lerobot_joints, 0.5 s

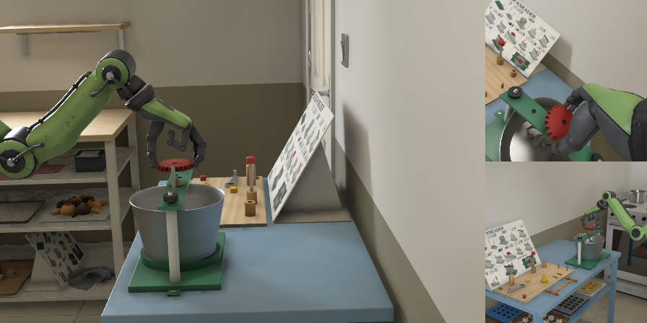R joints 49 -14 84 -98 -16, 655 -18 225, 0 0 -100, 92 40 0, 69, tips 15 5 124, 24 90 125, 6 89 125, -11 43 56. Torso joints 697. Base. Camera 1203 -1341 571, -28 93 -24, 96 28 -3
{"j1.pos": 49.3, "j2.pos": -14.1, "j3.pos": 83.7, "j4.pos": -98.0, "j5.pos": -15.7, "grip.pos": 72, "thumb_x.pos": 14.6, "thumb_y.pos": 5.2, "thumb_z.pos": 124.4, "index_x.pos": 23.6, "index_y.pos": 90.2, "index_z.pos": 125.5, "middle_x.pos": 5.9, "middle_y.pos": 88.6, "middle_z.pos": 125.3, "ring_x.pos": -10.7, "ring_y.pos": 43.3, "ring_z.pos": 55.9, "t1.pos": 697.2, "forward.pos": 0.0, "left.pos": 0.0, "turn_left.pos": 0.0}

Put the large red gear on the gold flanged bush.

{"j1.pos": 48.2, "j2.pos": -14.1, "j3.pos": 83.4, "j4.pos": -96.6, "j5.pos": -16.6, "grip.pos": 56, "thumb_x.pos": 14.6, "thumb_y.pos": 20.6, "thumb_z.pos": 123.4, "index_x.pos": 22.7, "index_y.pos": 82.7, "index_z.pos": 125.4, "middle_x.pos": 6.3, "middle_y.pos": 81.3, "middle_z.pos": 124.1, "ring_x.pos": -10.8, "ring_y.pos": 43.3, "ring_z.pos": 55.9, "t1.pos": 697.2, "forward.pos": -0.1, "left.pos": 0.0, "turn_left.pos": 0.0}
